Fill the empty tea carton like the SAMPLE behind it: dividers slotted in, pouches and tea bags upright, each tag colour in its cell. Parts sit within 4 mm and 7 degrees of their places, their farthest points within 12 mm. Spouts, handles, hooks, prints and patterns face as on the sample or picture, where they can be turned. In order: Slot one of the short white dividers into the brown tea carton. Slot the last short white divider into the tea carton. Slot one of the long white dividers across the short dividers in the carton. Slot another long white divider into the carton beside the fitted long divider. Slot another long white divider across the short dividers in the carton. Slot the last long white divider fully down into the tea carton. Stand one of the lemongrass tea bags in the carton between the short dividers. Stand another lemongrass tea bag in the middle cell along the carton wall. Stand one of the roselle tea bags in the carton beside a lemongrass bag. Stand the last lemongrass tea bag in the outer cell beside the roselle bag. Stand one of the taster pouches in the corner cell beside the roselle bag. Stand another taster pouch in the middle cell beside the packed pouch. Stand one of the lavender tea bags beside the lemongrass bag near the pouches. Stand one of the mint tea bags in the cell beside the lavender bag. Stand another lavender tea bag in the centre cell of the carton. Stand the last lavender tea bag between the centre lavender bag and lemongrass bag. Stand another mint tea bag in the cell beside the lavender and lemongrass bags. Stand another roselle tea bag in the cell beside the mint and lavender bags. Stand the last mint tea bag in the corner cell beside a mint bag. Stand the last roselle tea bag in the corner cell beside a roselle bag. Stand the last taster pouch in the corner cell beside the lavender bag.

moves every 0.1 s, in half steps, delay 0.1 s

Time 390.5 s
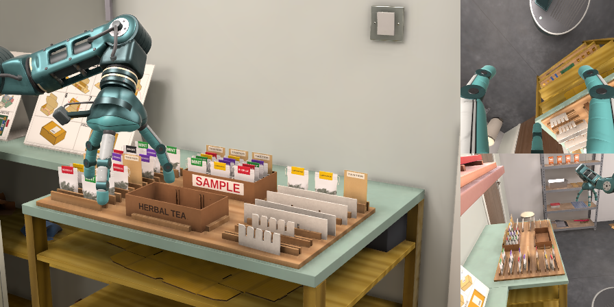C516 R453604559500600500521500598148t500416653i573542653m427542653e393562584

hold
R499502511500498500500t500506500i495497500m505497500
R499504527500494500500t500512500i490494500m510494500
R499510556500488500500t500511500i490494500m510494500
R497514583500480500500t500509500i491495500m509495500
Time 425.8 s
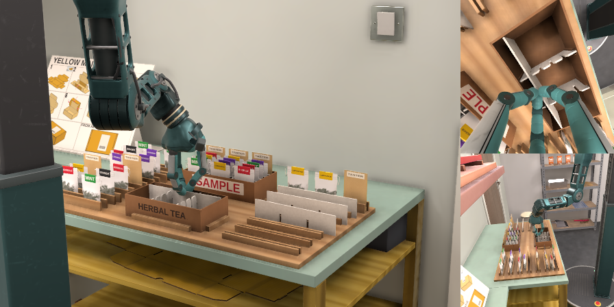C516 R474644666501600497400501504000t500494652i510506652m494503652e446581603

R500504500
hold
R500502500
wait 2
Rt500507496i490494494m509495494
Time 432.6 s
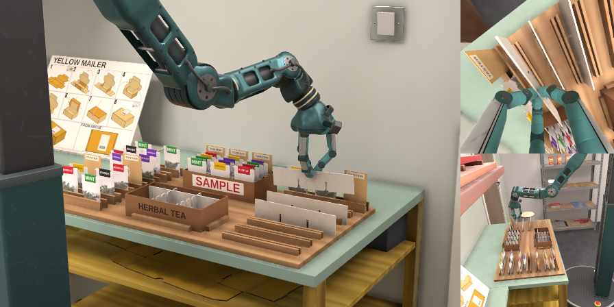C516 R542632667500600499400500504000t500492651i509505652m494503651e476579620

R392498493497494501500
R389502494496494503500
R390502492498494504500
R392502493499494502500
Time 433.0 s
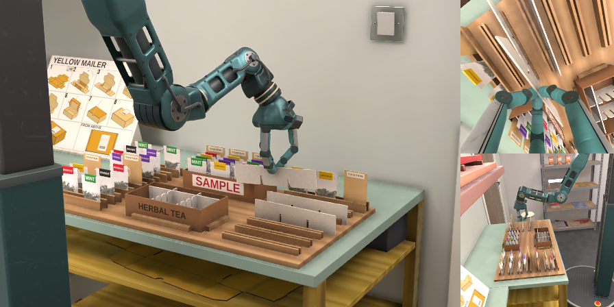C516 R519630666500600498400500500000t500492651i509505652m494503651e462587613

R392502493497496501500
R392502493496496503500
R391502495496494503500
R391500495498494504500
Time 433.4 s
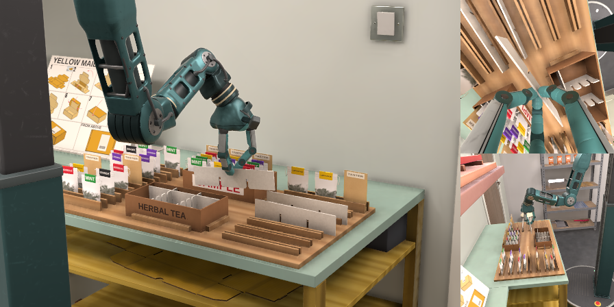C516 R495631664500600496400500496000t500492651i509505652m494503651e451590606

R396500493498494504500
R412502495
R431502496499496502500
R461500497
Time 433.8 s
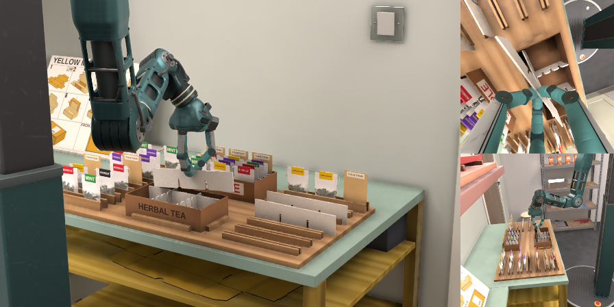C516 R474631662499600495400499492000t500492651i509505652m494503651e446592601

R484500500
R496500503499500502500
hold
hold
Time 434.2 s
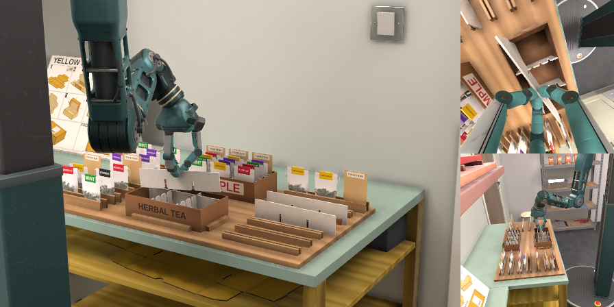C516 R471631662499600495400498491000t500492651i509505652m494503651e446592601

R500504500502504505500
R497508501504506509500
R497510501503504506500
R500508500
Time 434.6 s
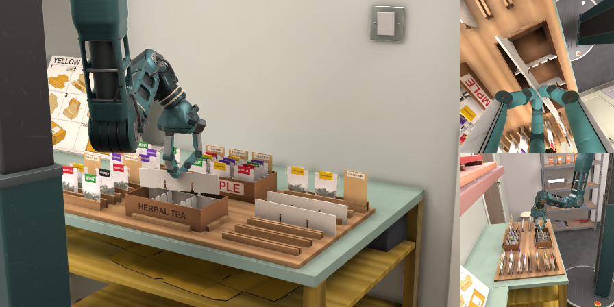C516 R470632662494600497400494494000t500492651i509505652m494503651e446592601

R501508498
R500510500
R500508500500508500500
R500504500500516500500
